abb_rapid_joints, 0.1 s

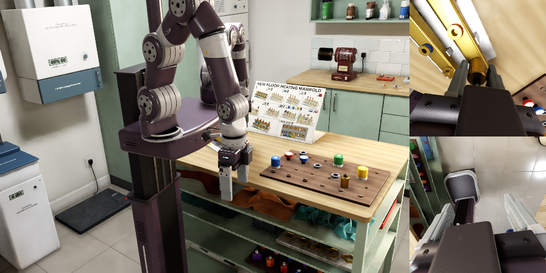R joints 13 15 18 128 0 18 -13, 329 -248 269, 0 0 -100, 0 -100 0, 94. L joints 99 40 38 82 -1 19 9, -3 575 126, 0 1 -100, 95 31 0, 37. Torso joints 908. Base. Camera 693 -1024 759, -46 81 -37, 88 48 -6
T_ROB_R: MoveAbsJ [12.6,15.3,18.1,128.3,0.0,18.3,-12.6], vmax, fine, tool0;
T_ROB_R: g_MoveTo 94.0;
T_ROB_L: MoveAbsJ [99.2,39.8,38.3,82.3,-0.6,19.2,9.4], vmax, fine, tool0;
T_ROB_L: g_MoveTo 36.6;
Set_torso [908.4];
Set_base [0.0,0.0,0.0];

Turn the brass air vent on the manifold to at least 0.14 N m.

T_ROB_L: MoveAbsJ [99.4,39.8,38.2,82.1,0.4,19.5,35.8], vmax, fine, tool0;
Set_base [-0.1,0.0,0.0];
